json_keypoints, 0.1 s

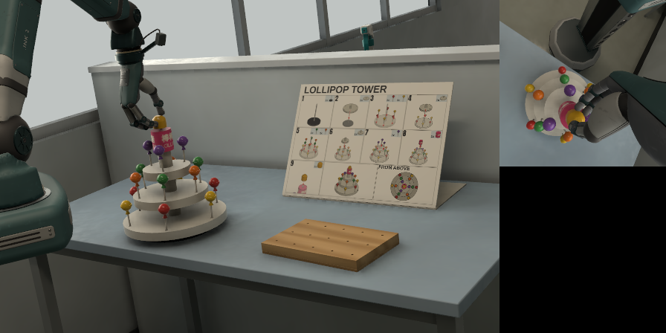R 421 364 281, 55 23 -80, -74 -31 -60, 20, tips 15 31 123, 21 64 125, 4 67 126. Base. Camera 30 -1349 598, 32 91 -26, 92 -36 -13
{"arm": {"points": [354.7, 337.1, 376.9, 435.8, 370.4, 292.6, 406.5, 358.2, 268.9], "thumb": [14.9, 30.9, 123.2], "index": [21.4, 64.0, 124.8], "middle": [3.6, 67.0, 126.0]}, "base": [0.0, 0.0, 0.000]}

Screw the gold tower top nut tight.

{"arm": {"points": [348.7, 372.4, 376.2, 430.9, 368.2, 288.0, 411.5, 369.2, 273.3], "thumb": [15.9, 33.3, 123.0], "index": [21.3, 62.7, 124.0], "middle": [3.9, 61.9, 124.5]}, "base": [-0.1, 0.1, 0.000]}
